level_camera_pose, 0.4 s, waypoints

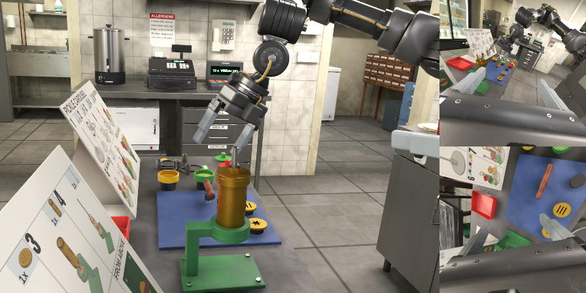R 9 234 794, -47 88 -5, 68 40 61, 110. L 267 102 437, -37 15 92, 92 -8 39, 110. Camera 431, 2 29 96, 100 -5 0
R502558448453588495568540561110 L567525359463515592592492539110

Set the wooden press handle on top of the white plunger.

R500572467437577490505517598110
